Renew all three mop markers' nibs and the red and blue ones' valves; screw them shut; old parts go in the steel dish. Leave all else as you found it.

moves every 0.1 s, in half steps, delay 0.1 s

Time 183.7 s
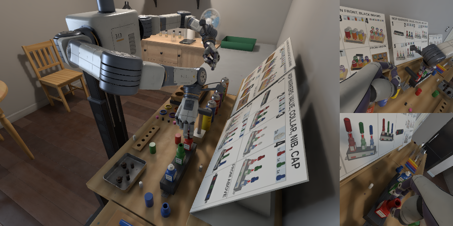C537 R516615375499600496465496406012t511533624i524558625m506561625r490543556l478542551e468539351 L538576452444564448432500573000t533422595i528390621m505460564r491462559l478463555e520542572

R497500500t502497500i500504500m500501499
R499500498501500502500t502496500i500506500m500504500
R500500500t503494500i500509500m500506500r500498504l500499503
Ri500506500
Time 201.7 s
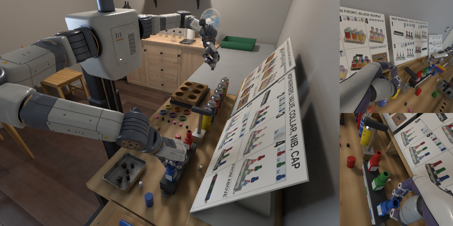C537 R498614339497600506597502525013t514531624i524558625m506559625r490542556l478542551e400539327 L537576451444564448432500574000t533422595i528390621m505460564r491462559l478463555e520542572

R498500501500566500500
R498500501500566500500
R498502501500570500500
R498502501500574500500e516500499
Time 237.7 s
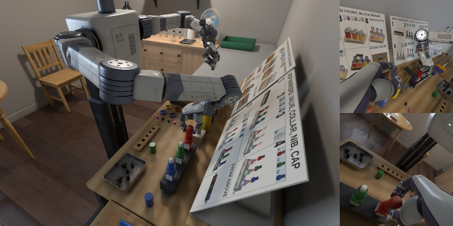C537 R516610375497600496427500568020t515529624i524564626m507563625r490543556l478541551e462546346 L537576451444564448432500573000t533422595i528390621m505460564r491462559l478463555e520542572

R498498501502622499500
R500498500502622499500e402494439
R500498500502622499500
R499500498502624499500e395482451
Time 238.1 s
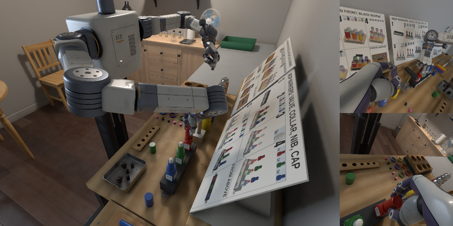C537 R516610375495600499489500599020t515529624i524564626m507563625r490543556l478541551e450546338 L537576451444564448432500573000t533422595i528390621m505460564r491462559l478463555e520543572

R497498500502620499500
R498498501500610497500e417464472
R498500501500596497500e440454483
R501498502499586498500t502515496i498491497m499493497
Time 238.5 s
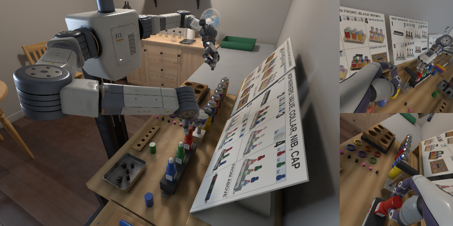C537 R516610375496600503561501579020t515529624i524564626m507563625r490543556l478541551e432542330 L537576451444564448432500574000t533422595i528390621m505460564r491462559l478463555e520542572

R501500502499574498500
R500498503500564497500e493448505
R498500501502558499500
R498498501502558499500e505466507
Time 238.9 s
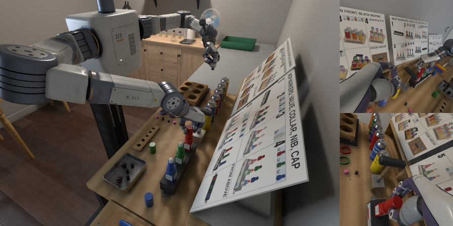C537 R516610375498600504591500541020t515528624i524564625m506563625r490543556l478541551e427532329 L537576451444564448432500574000t533422595i528390621m505460564r491462559l478463555e520542572

R498500501500564500500
R500500500500568500500
R502500499500572500500
R502500499500584500500e533526506
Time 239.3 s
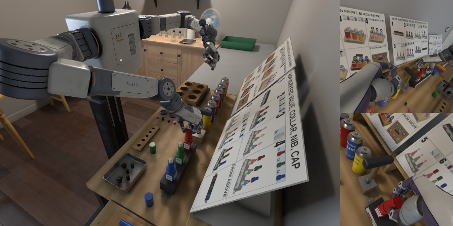C537 R516610375500600505600500500020t515528624i524564625m506563625r490543556l478541551e428529330 L537576451444564448432500574000t533422595i528390621m505460564r491462559l478463555e520542572

R501498502500602500500
R501498502499616498500e588512529
R501500502499622498500
R501500502498622501500e606514548
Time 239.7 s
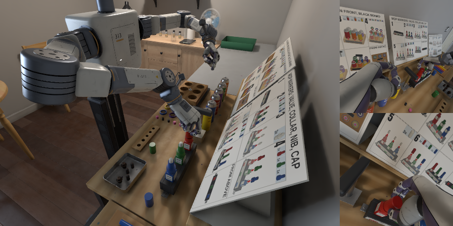C537 R516610375504600504578500437020t515528624i524564625m506563625r490543556l478541551e437534332 L537576451444564448432500574000t533422595i528390621m505460564r491462559l478463555e520542572

R501502502500624503500
R501500502500614503500e592520555
R500500503500596503500
R498500501500566503500t501508498i499495499m500497499
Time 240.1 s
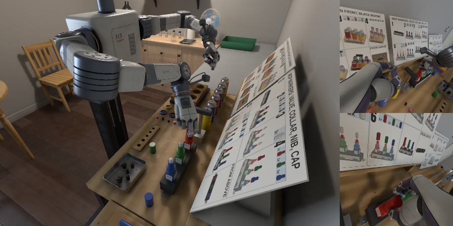C537 R516610375506600501511500401020t515528624i524564625m506563625r490543556l478541551e456538341 L537576451444564448432500574000t533422595i528390621m505460564r491462559l478463555e520542572

Rt500501500i500499500m500499500
Rt500498500i500502500m500502500
Rt500496500i500504500m500504500
Rt500494500i500508500m500508500r500499502l500499502
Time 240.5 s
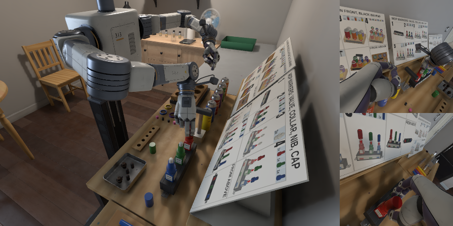C537 R516610375505600500490500401024t515526624i524566626m506565625r490543556l478541551e461540345 L537576451444564448432500574000t533422595i528390621m505460564r491462559l478463555e520541572

Ri500506500r500496504l500499504
Rt500498500r500499504l500499503
Rr500499503l501499505
hold
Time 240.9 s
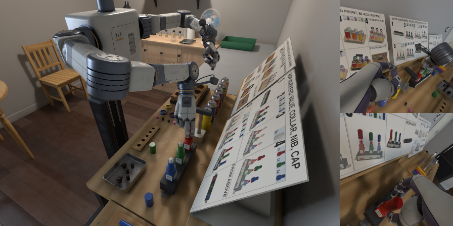C537 R516610375504600499490500401036t515521624i524572626m506572625r490541560l478540555e461540345 L537576451444564448432500574000t533422595i528390621m505460564r491462559l478463555e520541572

R500500500500494500500r500500502l501499504
R498500501500476500500r500500502l500500502
R500500500500450500500r500500502
R499500498500418500500r500500502e450474467
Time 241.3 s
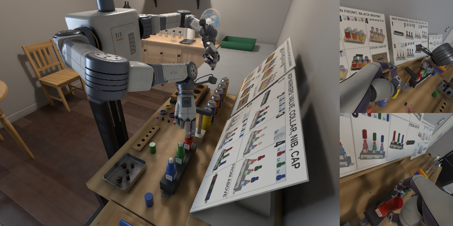C537 R516610375504600500505500400036t515522624i524572626m506572625r490541563l478539559e458539343 L537576452444564448432500573000t533422595i528390621m505460564r491462559l478463555e520541572

R499500498500394500500r500500502
R499498498500382500500r500500502
R499498498502378499500e390484447
R499498498502376499500
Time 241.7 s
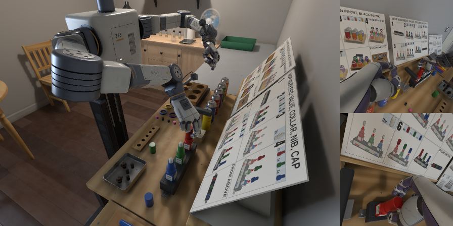C537 R516610375503600503564500423036t515522624i524572626m506572625r490541565l478539559e448535337 L537576451444564448432500573000t533422595i528390621m505460564r491462559l478463555e520541572

R500500500500378497500m501500500e401482467
R500498500500394497500e435470484
R500500500502412499500
R502500499503422500500e488460504
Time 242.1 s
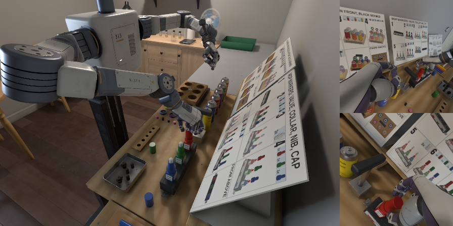C537 R516610375500600504599500489036t515522624i524572626m507572625r490541565l478539559e430531330 L537576451444564448432500573000t533422595i528390621m505460564r491462559l478463555e520542572

R502500499502430499500
R503496498500440497500
R503498498502448499500e499506498
R503500498500448500500
